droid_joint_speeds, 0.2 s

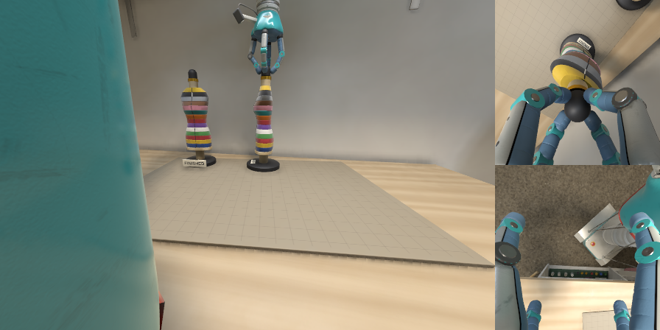R joints 134 64 -90 100 -36 115 153, 312 -221 369, -28 -20 -94, -9 98 -19, 126, tips 0 -73 123, 72 0 123, 0 72 123, -72 0 123. L joints 131 79 -123 69 -58 96 137, 479 491 300, 0 0 -100, -66 75 0, 23, tips 0 18 123, 18 0 123, 0 -18 123, -19 0 123. Torso joints 374. Base. Head 56 18. Camera 130 77 189, 54 78 -31, 82 -57 0

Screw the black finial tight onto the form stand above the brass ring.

[0.00, 0.00, 0.00, 0.00, 0.00, 0.00, 0.00, 0.00, 0.000, 0.000, 0.000, 0.000, 0.000, 0.000, 0.000, 0.000, 0.000, 0.000, 0.000, 0.000, -0.01, 0.00, 0.01, -0.01, -0.01, 0.01, -0.09, 0.95, 0.000, -0.008, -0.002, -0.010, 0.000, -0.004, 0.000, 0.011, -0.006, 0.009, 0.000, -0.004, 0.000, 0.000, 0.000, 0.00, 0.00, 0.00]
